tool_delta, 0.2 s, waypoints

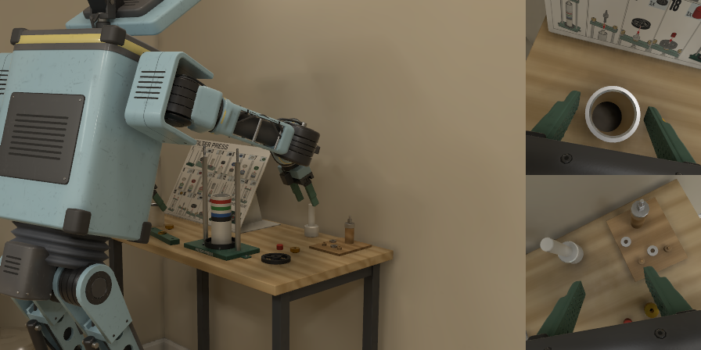R 133 426 2111, 38 90 22, 49 0 -87, 72. L -365 501 2378, 45 79 41, 68 0 -73, 78. Base. Camera 570, 0 16 99, 100 0 0

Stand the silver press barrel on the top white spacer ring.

R500500500500500500500 L495500507500500500500
